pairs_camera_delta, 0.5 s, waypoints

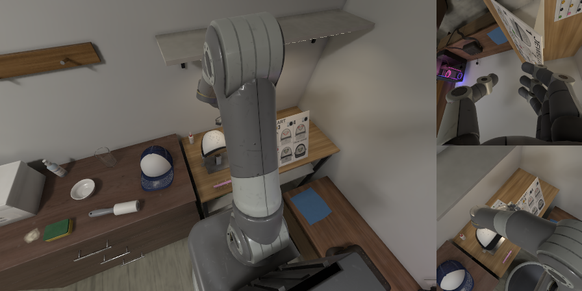R 161 -74 793, 71 46 54, 10 -81 57, 45, tips 0 -35 175, 30 33 178, 0 33 178, -30 33 178. Camera 1709, 0 -60 -80

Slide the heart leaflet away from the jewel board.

position x=-58 y=-19 z=+78 rotation rx=-28.2 ry=-11.2 rz=-22.5 grip=+1 thumb thumb_x=+0 thumb_y=+0 thumb_z=+0 index index_x=+0 index_y=+0 index_z=+0 middle middle_x=+0 middle_y=+0 middle_z=+0 ring ring_x=+0 ring_y=+0 ring_z=+0
